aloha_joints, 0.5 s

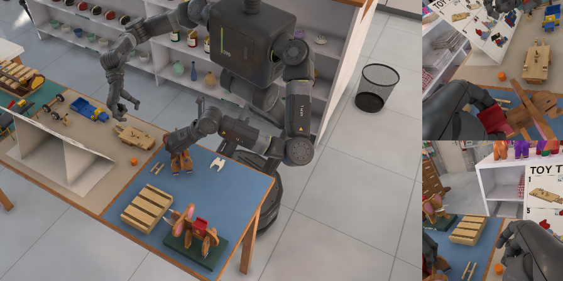R joints 39 57 -38 108 88 -50 34, 465 -164 190, -15 69 -70, 98 21 0, 35, tips 15 13 111, 15 81 112, 6 43 74, -10 40 66, -21 39 59. L joints 46 34 -54 114 53 -70 30, 417 29 114, -13 -19 -97, -79 61 -1, 22, tips 16 -28 125, 24 -65 125, 7 -64 126, -10 -43 56, -22 -42 51. Torso joints 338. Base. Camera 994 720 1149, -49 -45 -74, -67 74 0
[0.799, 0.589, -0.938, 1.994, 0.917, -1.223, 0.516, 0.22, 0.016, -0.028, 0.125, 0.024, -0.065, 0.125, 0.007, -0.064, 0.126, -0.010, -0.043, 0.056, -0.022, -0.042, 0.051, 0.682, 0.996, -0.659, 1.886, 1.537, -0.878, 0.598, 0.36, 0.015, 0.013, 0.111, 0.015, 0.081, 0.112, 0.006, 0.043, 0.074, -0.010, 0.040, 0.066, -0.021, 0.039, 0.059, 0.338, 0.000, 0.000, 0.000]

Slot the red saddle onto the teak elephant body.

[0.817, 0.589, -0.930, 2.003, 0.936, -1.247, 0.523, 0.35, 0.016, -0.020, 0.125, 0.024, -0.072, 0.125, 0.007, -0.074, 0.126, -0.010, -0.042, 0.058, -0.021, -0.041, 0.052, 0.697, 0.974, -0.671, 1.895, 1.538, -0.896, 0.551, 0.36, 0.015, 0.013, 0.111, 0.015, 0.081, 0.112, 0.006, 0.043, 0.074, -0.010, 0.040, 0.066, -0.021, 0.038, 0.060, 0.338, 0.000, 0.000, 0.000]
